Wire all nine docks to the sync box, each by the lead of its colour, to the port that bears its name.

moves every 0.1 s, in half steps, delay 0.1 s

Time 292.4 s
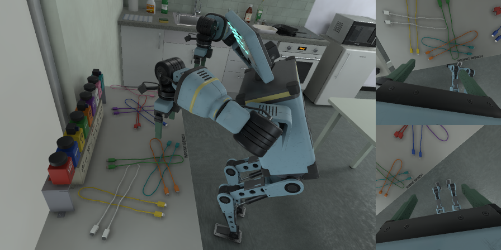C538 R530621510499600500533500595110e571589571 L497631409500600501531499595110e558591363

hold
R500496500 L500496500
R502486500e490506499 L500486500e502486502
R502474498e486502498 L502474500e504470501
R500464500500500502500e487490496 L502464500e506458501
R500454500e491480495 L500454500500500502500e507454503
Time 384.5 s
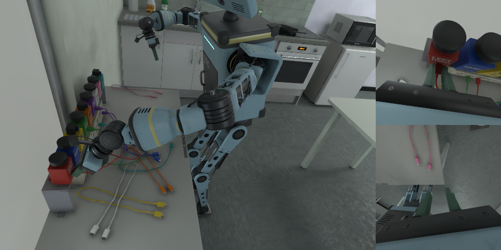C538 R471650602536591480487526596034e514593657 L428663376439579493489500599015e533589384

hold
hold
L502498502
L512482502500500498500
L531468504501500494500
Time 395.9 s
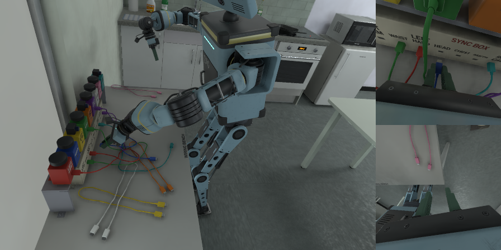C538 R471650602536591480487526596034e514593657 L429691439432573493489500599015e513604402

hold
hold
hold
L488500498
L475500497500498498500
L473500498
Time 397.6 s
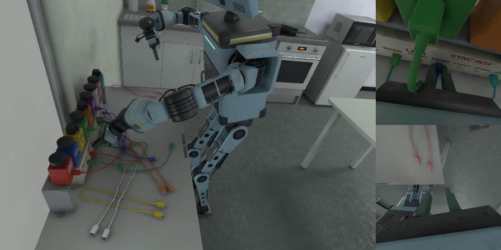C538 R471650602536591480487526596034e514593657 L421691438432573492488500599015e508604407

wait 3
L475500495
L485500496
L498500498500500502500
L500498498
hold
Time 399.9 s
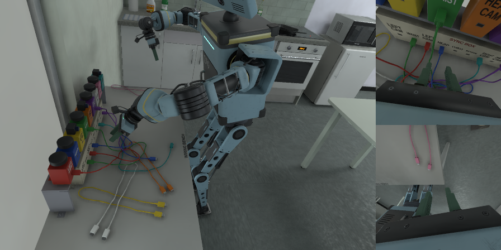C538 R471650602536591480487526596034e514594657 L442676440440579489481499598034e517591395

L535458489501442494500
L529472488501442496500
L527484488502442498500
L525494488500442498500
L523502489502442498500e474506528
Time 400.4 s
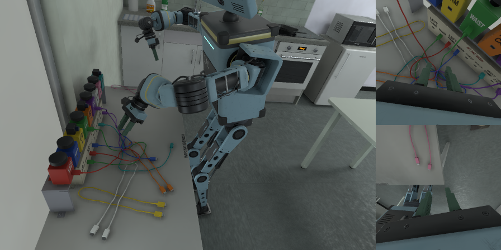C538 R471650602536591480487526596034e514594657 L451667437454582465439499579034e514588398

L525506490502442498500
L525508492502442498500
L527510492502444498500
L527508492502444500500
L529508492502442500500
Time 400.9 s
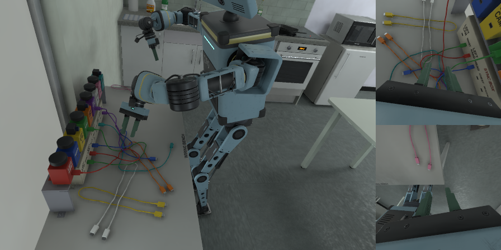C538 R471650602536591480487526596034e514593657 L459668434484583447405500530034e509591404

L534510495502442500500
L538512497502444500500
L540514498502444500500
L544516498502442500500
L546516499504442501500
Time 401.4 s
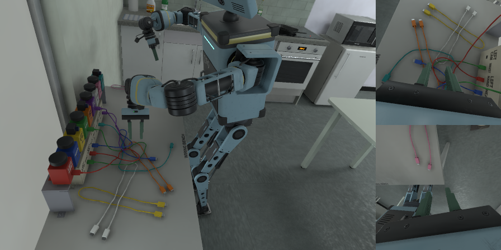C538 R471650602536591480487526596034e514593657 L468670433510584447402500481034e508597406

L544516500502444502500
L545516502502444500500
L543516502502442502500
L539514503502442502500e521510479
L533516503502444502500
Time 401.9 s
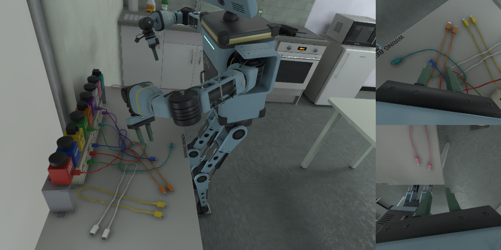C538 R471650602536591480487526596034e514593657 L481675433537585463430500428034e513603401

L524522501502444502500
L514528500502442502500
L502534498500442502500
L492538497500446502500
L488536498500456502500
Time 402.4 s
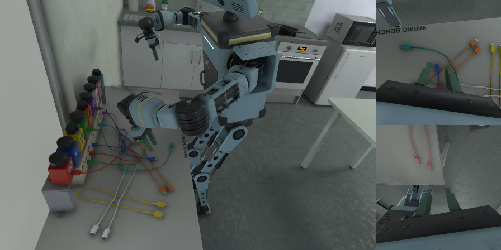C538 R471650602536591480487526596034e514594657 L487682433549586489478500402034e519607396

L490530497500466502500
L492520499500476502500
L494512499500486500500
L498504500500494500500
L500502502
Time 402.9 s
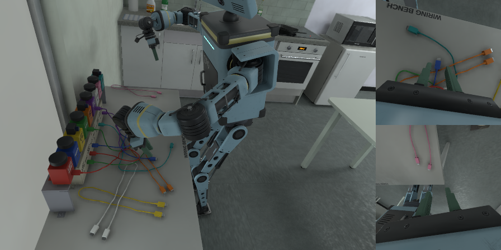C538 R471650602536591480487526596034e514594657 L484689432550587504508500400034e520611396

hold
hold
hold
L514512500500500498488
L527526502
L527534502500500498500
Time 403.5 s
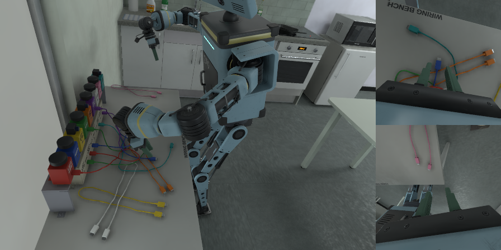C538 R471650602536591480487526596034e514593657 L485689432550587504509500400034e521612396

L518532501
L508530499
L498524498
L490516499
L484508500
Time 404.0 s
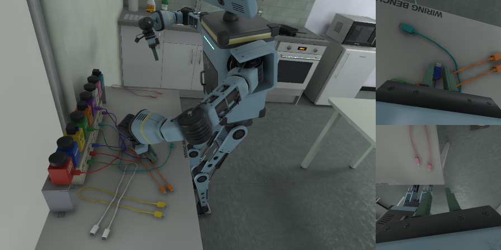C538 R471650602536591480487526596034e514594657 L489698433551586504509499400022e522616397

L486504498
L490504497500502502478
hold
L494504499500500502500
L498504500
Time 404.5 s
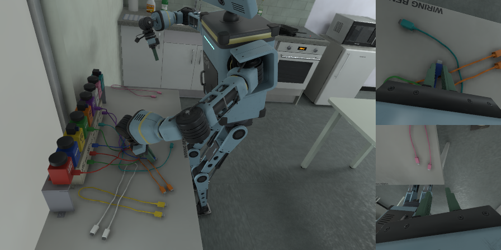C538 R471650602536591480487526596034e514594657 L487699432552586504508499400015e520616398

hold
hold
L504478501
L508450501500502500500
L511428494500514500500
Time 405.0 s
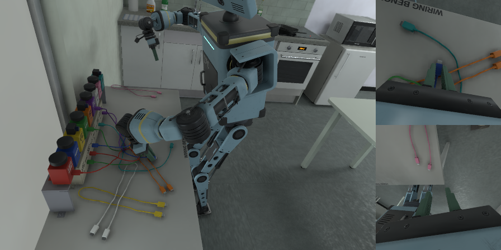C538 R471650602536591480487526596034e514594657 L488695433551586504508499400015e521616397

L510426488500528500500e504454483
L505440481500542500500
L499456476500552498500
L490470471498556498500
L482476470498558500500
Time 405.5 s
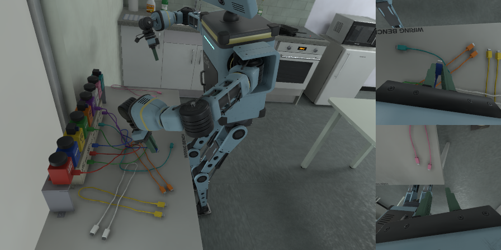C538 R471650602536591480487526596034e514593657 L489679428549586486473500404015e522606394

L478482471500558500500
L472484472500558500500
L469488470498558500500
L466488471498558500500
L466490473500558500500
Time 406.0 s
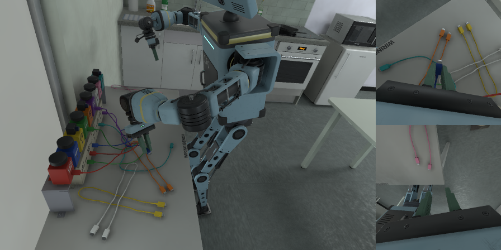C538 R471650602536591480487526596034e514593657 L481675419534586462426499433015e519601395

L466490473500558500500
L466490473500558500500
L466490475500558500500e508478489
L466492477500558500500e512476486
L468492476500556500500
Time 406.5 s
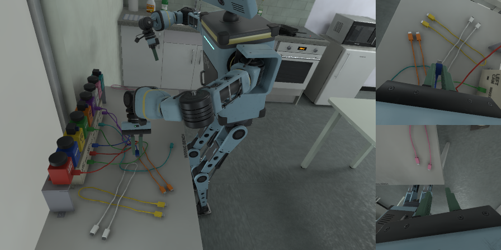C538 R471650602536591480487526596034e514594657 L472672412509586450402500482015e520596393

L468490476500556502500
L471490478498558502500
L473490480498558500500
L473488480500558500500
L473488480500558500500
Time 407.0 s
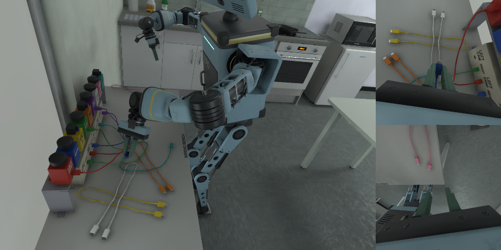C538 R471650602536591480487526596034e514594657 L463670406481586452407500536015e527592388

L473486482500558500500
L475486481500558500500
L475484483500558502500e542484482
L475484483500558502500
L473484484498558500500
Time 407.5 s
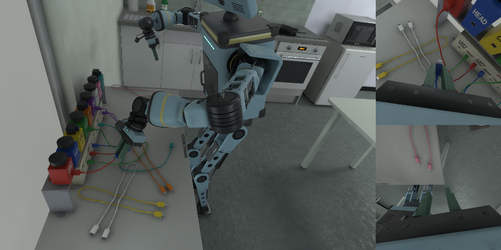C538 R471650602536591480487526596034e514593657 L457666402461586468435499576015e539589381

L475488483498558500500
L471484484500556500500
L457484484500544500500
L439488484498532500500
L434494487498518500500
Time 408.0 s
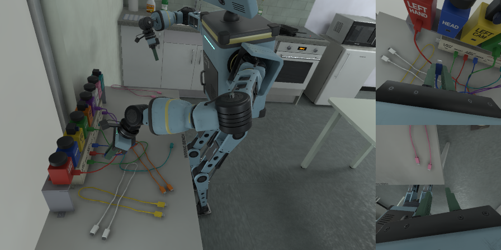C538 R471650602536591480487526596034e514593657 L446662397450586493484499599015e544587379

L440500492
L457500496
L475498497
L490500497e491494505
hold
